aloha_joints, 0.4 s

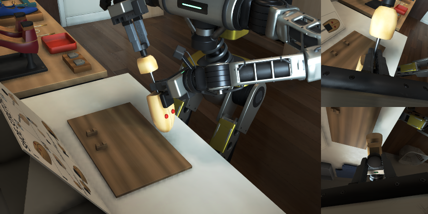R joints 147 16 -129 105 -20 50 125, 364 23 1033, -3 40 -92, -97 -24 -8, 32. L joints 93 68 -108 126 144 -27 109, 360 73 925, 8 -91 -41, -100 -9 -1, 7. Torso joints 324. Base. Camera 1029 693 1418, -63 -57 -53, -67 74 0
[1.621, 1.184, -1.885, 2.193, 2.512, -0.474, 1.902, 0.06, 2.568, 0.278, -2.243, 1.839, -0.352, 0.874, 2.183, 0.29, 0.324, 0.000, 0.000, 0.000]

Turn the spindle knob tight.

[1.621, 1.186, -1.883, 2.194, 2.515, -0.475, 1.901, 0.00, 2.604, 0.250, -2.289, 1.838, -0.282, 0.858, 2.576, 0.20, 0.324, 0.000, 0.000, 0.000]
